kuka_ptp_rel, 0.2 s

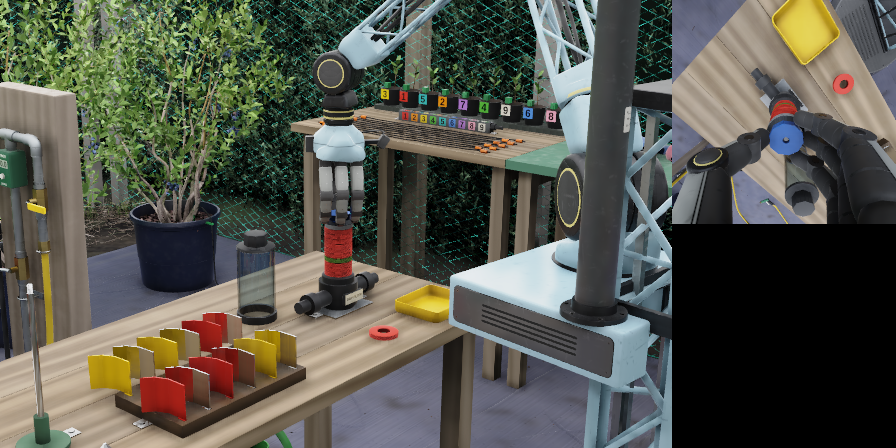R joints 32 33 43 110 -29 49 -119, 667 15 205, -1 0 -100, -82 57 1, 40, tips 0 -30 175, 30 21 176, 0 33 179, -30 21 176. Torso joints 513. Camera -770 1302 745, 72 -64 -28, -66 -75 0

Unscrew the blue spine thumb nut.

PTP_REL {A1 2.90, A2 2.00, A3 4.55, A4 -0.06, A5 -4.00, A6 1.51, A7 -17.11}
GRIP(25.0)
